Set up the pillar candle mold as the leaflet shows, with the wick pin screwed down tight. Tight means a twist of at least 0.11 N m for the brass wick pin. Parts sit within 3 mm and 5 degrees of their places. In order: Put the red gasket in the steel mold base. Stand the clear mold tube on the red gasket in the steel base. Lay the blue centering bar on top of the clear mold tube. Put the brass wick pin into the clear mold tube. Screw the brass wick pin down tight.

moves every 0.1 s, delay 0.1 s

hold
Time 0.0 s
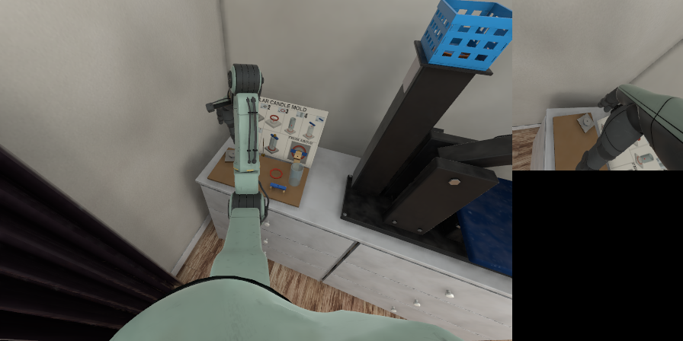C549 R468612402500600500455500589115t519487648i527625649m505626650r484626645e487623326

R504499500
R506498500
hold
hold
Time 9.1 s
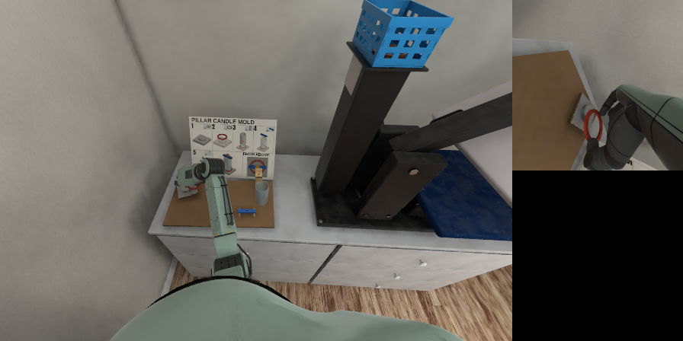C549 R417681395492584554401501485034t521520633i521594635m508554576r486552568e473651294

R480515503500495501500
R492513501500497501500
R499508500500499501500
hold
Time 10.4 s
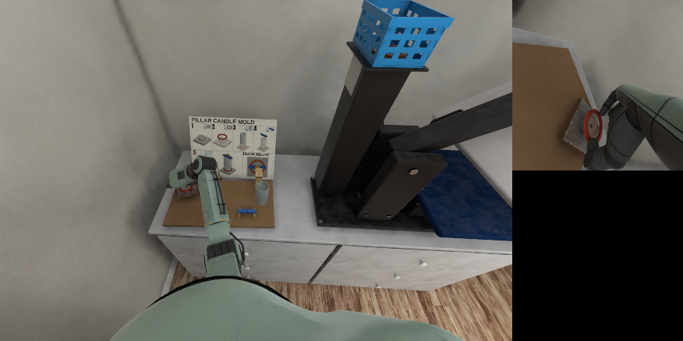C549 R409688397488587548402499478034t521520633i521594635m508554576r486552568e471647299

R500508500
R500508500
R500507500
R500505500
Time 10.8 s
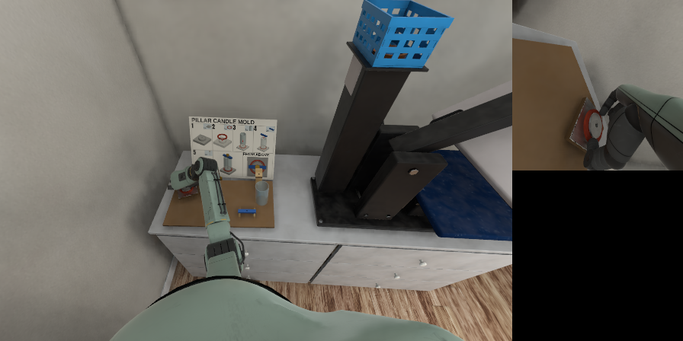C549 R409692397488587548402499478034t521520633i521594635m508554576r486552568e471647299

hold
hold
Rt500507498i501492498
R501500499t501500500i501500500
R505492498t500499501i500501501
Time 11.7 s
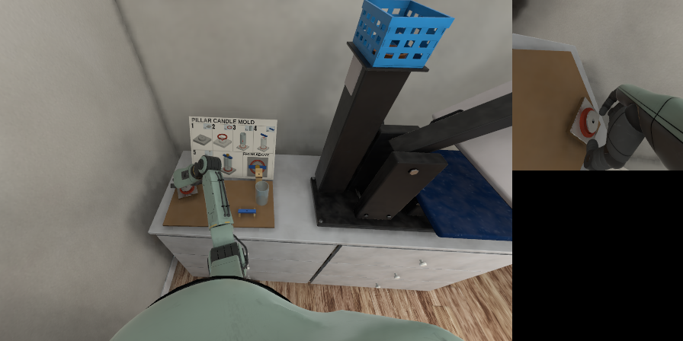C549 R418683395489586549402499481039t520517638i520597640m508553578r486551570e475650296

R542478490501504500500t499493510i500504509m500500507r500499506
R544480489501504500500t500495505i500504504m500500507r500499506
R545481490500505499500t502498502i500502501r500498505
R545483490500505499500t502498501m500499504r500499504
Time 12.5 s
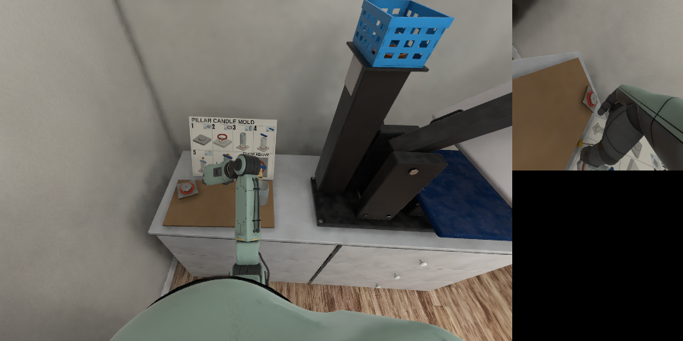C549 R458667386496584554400499495051t520509649i520604650m508552590r486548580e489656285

R547488490501505499500
R548489490501505499500
R548490490501505499500
R548493491500504499500
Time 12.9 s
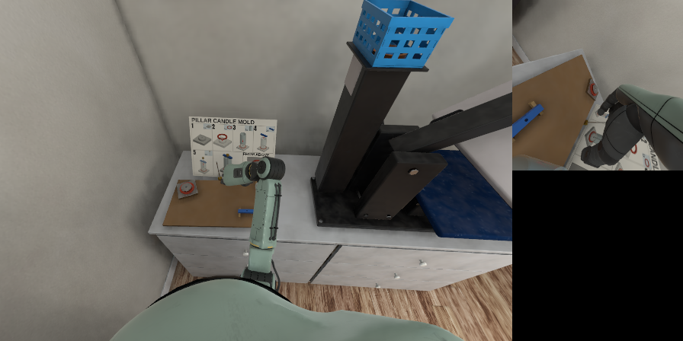C549 R479662382501583556400499502051t520509649i520604650m508553590r486548580e496658282

R547496492500504499500
R540501495501503500500
R532506497501503500500
R520509500500502499500
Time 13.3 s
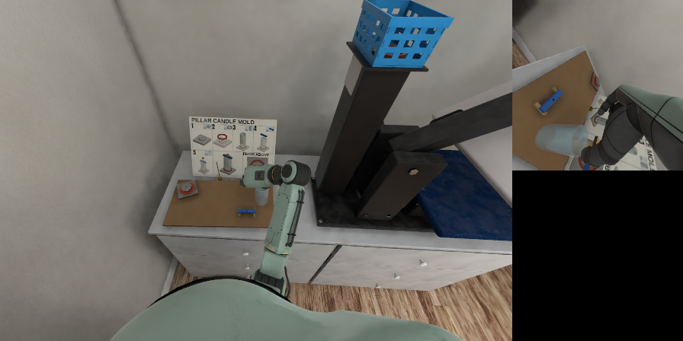C549 R496662379503582557400499507051t520509649i520604650m508553590r486548580e501658280

R510510501
R503507501
hold
hold
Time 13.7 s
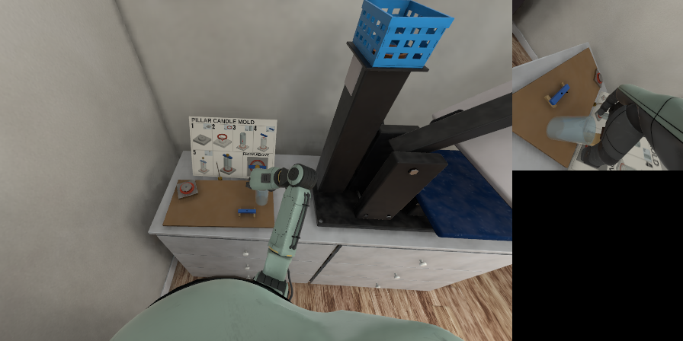C549 R499665379504582557400500507051t520509649i520604650m508553590r486548580e502658279

hold
hold
R500507502
R500515504
R500518504
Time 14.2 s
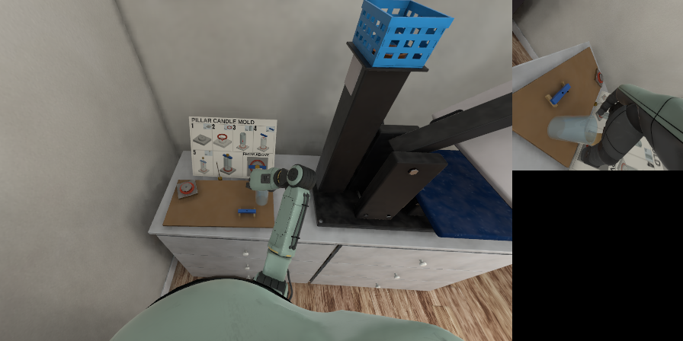C549 R499668380504582556400500507051t520509649i520604650m508553590r486548580e502658279

R500517504
R500513503
R500509502
R500505501
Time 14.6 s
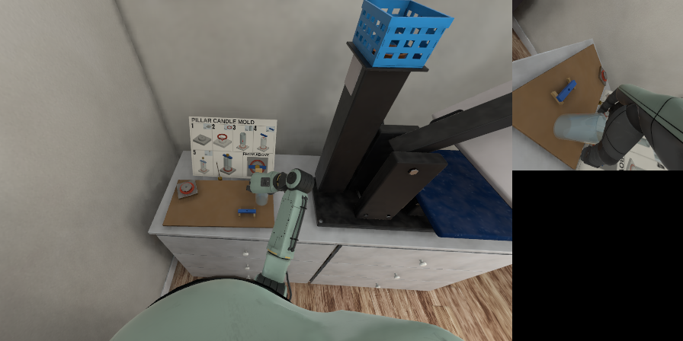C549 R499674382504582556400500507051t520509649i520604650m508553590r486548580e501659278

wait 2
R500500500t500502499i500498500
R500501500t500506494i500494495
Rt501510486i500491489
Rt502511482i501491485
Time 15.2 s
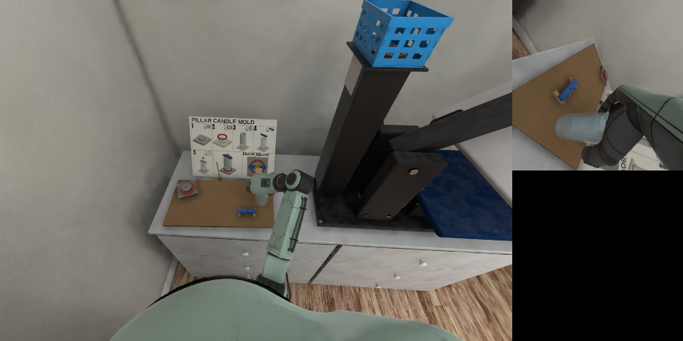C549 R499675382504582557400500507042t520514645i520598647m508553590r486548580e501659277

Rt501504490i502492487
Rt501509494i500501501
Rt501512496i499499506m500500498r500500499
R499498500t501514495i500494504m500499496r500500496
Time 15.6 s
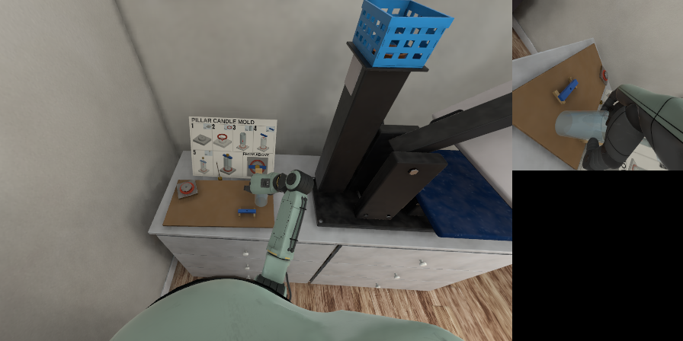C549 R499675382504582557400500507032t522523631i520596637m508553590r486548580e501659277

R495493497t500511497i501487499
R490487493t500509498i502485498m500500496r500500496
R482483488i502487498m500500496r500500497
R473481485m500500496r500500497
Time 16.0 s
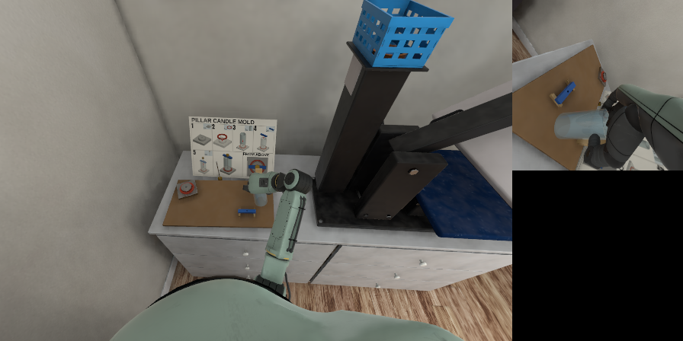C549 R496671380504582557400500507029t522526630i520597640m508552584r486549575e499659276

R465481484m500500496r500501497
R460480484500499500500
R456480486500497500500t500509498m500500496r500501497
R454481489
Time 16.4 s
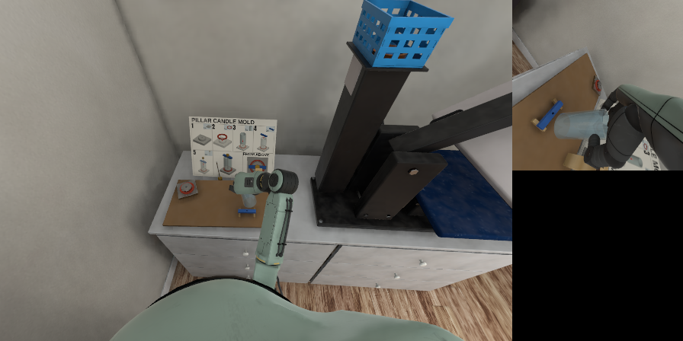C549 R480662373504582557400501507029t522526630i520597640m508552580r486550571e494661273

R453482493500498501500m500501497r500501497
R453484496500497501500
R452486500500497501500
R452488504500497501500m500501499r500501499
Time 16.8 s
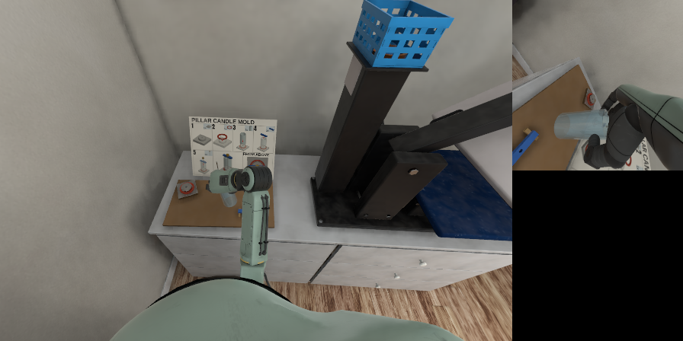C549 R459655370502582557400501503030t522526630i520597640m508553576r486551568e488660276

R452490509500497501500
R452492513
R453495517500498501500
R455498521500497501500
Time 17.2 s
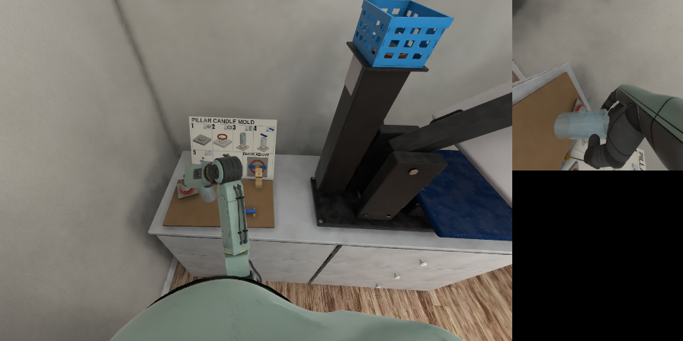C549 R438651374501583556400500500030t522526630i520597640m508554575r486552567e480657284

R458502525
R460507528501498501500
R463513531501498500500
R468518531501498500500
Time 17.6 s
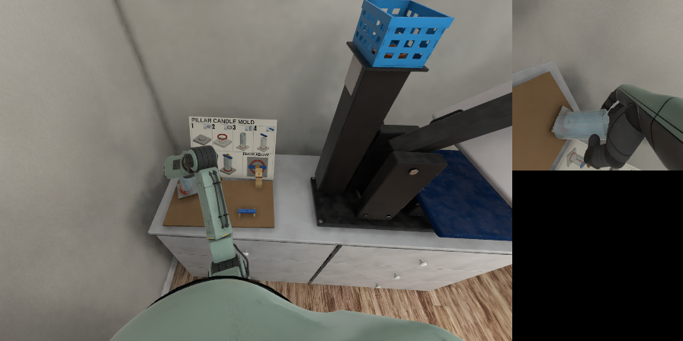C549 R419653385499583556400500497030t522526630i520597640m508554575r486552567e471651293

R477523525
R486525518
R494521510
R498514504
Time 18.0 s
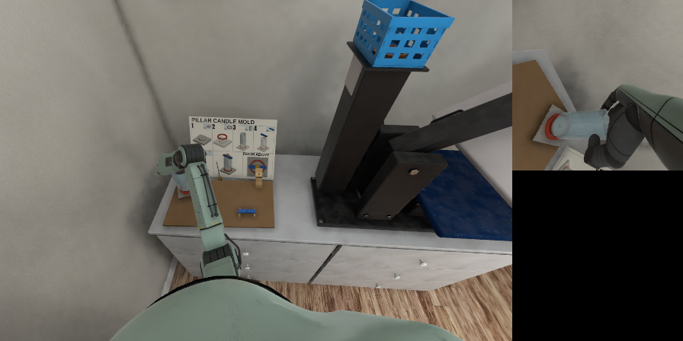C549 R409663395498583556400501496030t522526630i520597640m508554575r486552567e469649295

R500508501
R501503501
hold
R501500500
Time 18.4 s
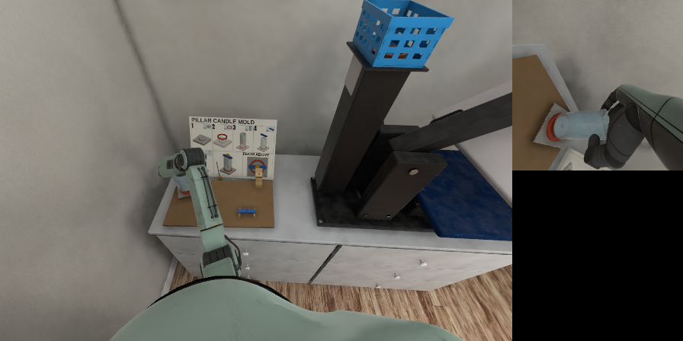C549 R409666396498582557400500496030t522526630i520597640m508554575r486552567e469649295

hold
hold
R502501501500500503500
R504502502501500505500
R505503503501500506500
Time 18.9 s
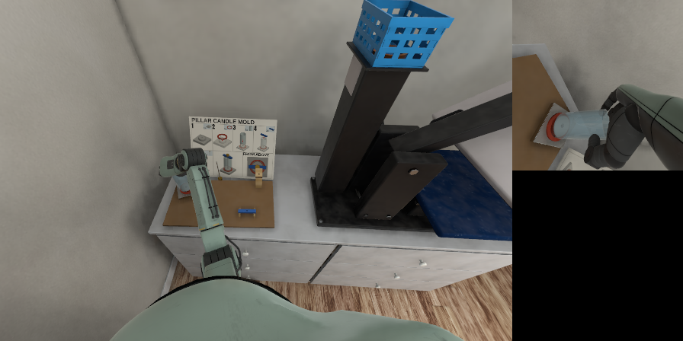C549 R410666396496582557400498496030t522526630i520597640m508554575r486552567e470650294

R504503503501500506500
R502505501
R500508500
R500509500
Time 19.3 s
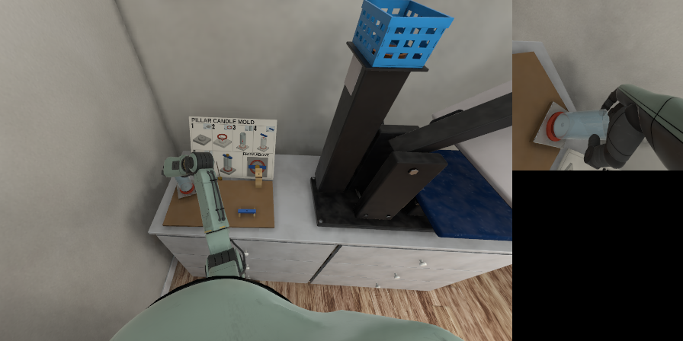C549 R410668397490581558400491496030t522526630i520597640m508554575r486552567e472651293

R500507500
R501504500
hold
hold
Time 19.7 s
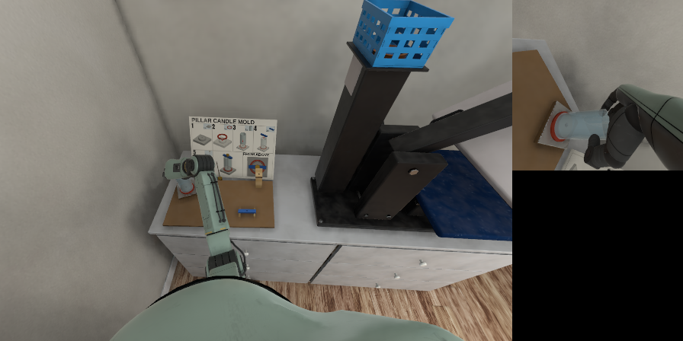C549 R410671397490581558400491496030t522526630i520597640m508554575r486552567e472652292

hold
Rt501505499i501494499
R500499500t499500500i500499500
R500498500t500500501i500500501
Rt499500501i500501502
R500498500t498500503i500501503
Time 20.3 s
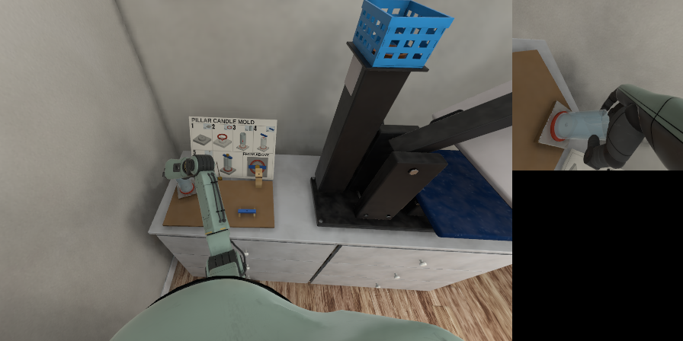C549 R410670397490581558400491496032t522525631i520599641m508554575r486552567e472651292

R500497499t498499504i500501504
R503490495t498495511i501501508m500500501r500500501
R507483490t500491514i501504506m500499506r500498506
R516479485t500487511i500509503m500498509r500497508
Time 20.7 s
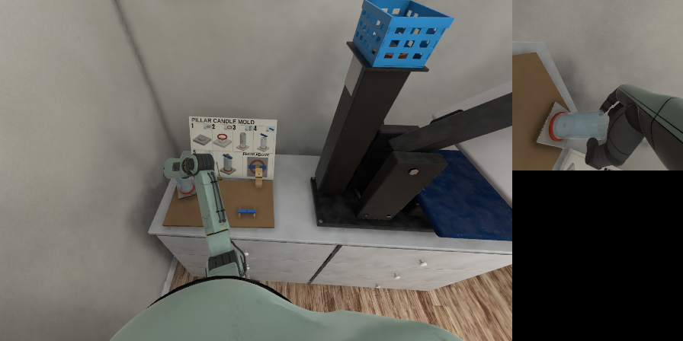C549 R412666395490581558400491496040t520519643i520602650m508553578r486551569e473652291

R525479480t500485505i499510500m500498509r500498508
R534485477499500499500t501488501i499508500m500500507r500499506
R541492476499501498500t502491500m500501505
R544499476499501498500t499495500i501500500r500500502
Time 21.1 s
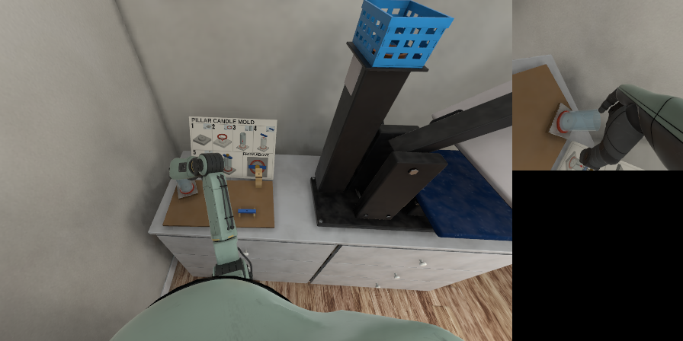C549 R426659385492581558400492496061t521503649i519613650m508552588r486548578e479656285

R545504477498501498500i500499500
R545507478498501497500i500499500r500500501
R545509479499502497500
R545512479499502498500
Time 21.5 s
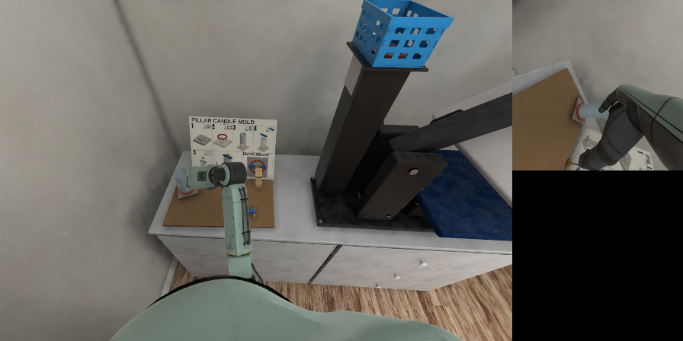C549 R446661375495582558400495498063t520500649i519612650m508553589r486548580e486660276

R545514479499501498500
R544516480498501497500
R544518482
R543521483499501498500
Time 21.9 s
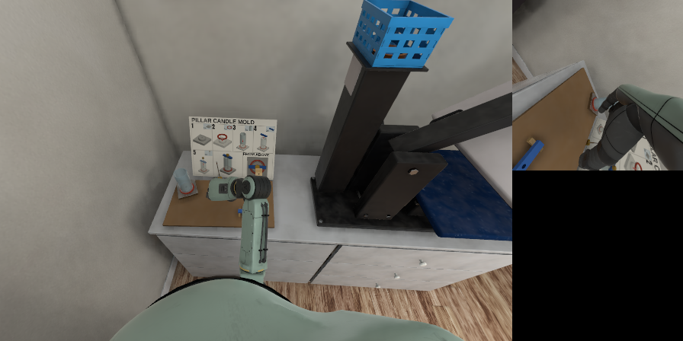C549 R466668367498582557400498499063t520500649i519612650m508553589r486548580e491663266

R541524484499501498500
R534525488499501498500
R526525493
R516521498
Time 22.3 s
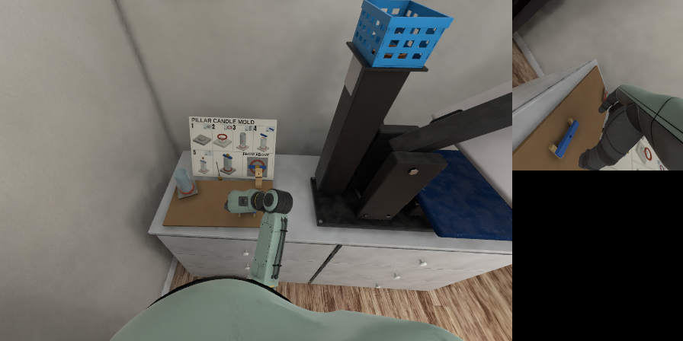C549 R481678362499583556400499500063t520500649i519612650m508553589r486548580e492664258

R507515500
R502507500
hold
R500500500
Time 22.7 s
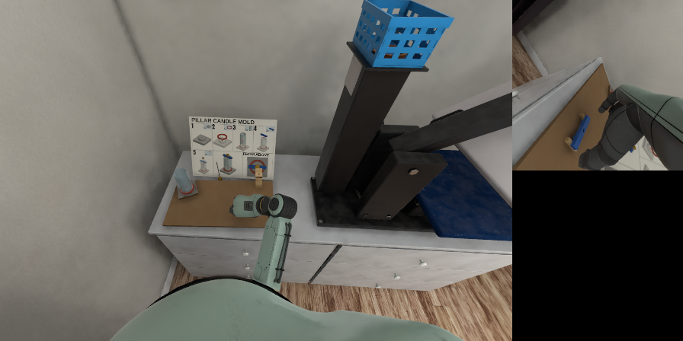C549 R483683362500583556400500500063t520500649i519612650m508553589r486548580e492664257

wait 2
R500507502
R499515504
R499518505
R500517504500501499500
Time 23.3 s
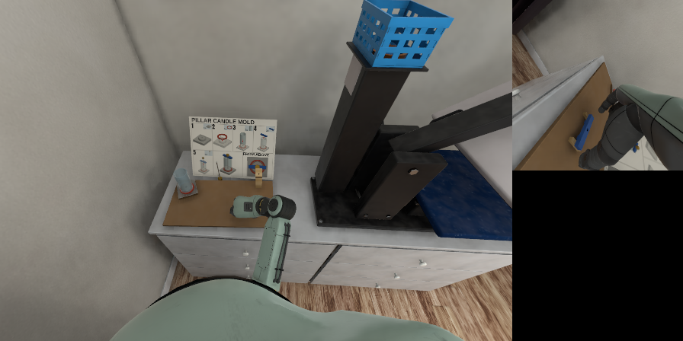C549 R483688363500583556400500500063t520500649i519612650m508553589r486548580e492665257

R500513503
R500509502
R500505500
hold
